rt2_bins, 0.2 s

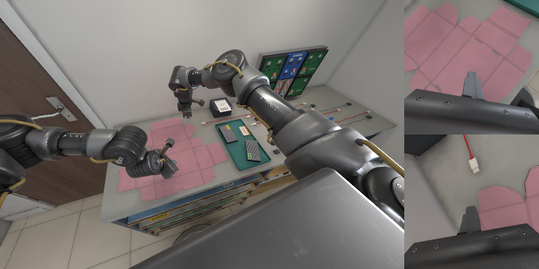R 715 -190 66, 23 -10 -97, -93 25 -25, 0. L 441 -28 75, 37 -38 -85, -89 -39 -22, 0. Base. Camera 122 -30 604, 60 -26 -76, -39 -92 0

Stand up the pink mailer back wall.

0 137 130 122 127 130 128 255 132 128 119 96 157 191 255 128 128 128
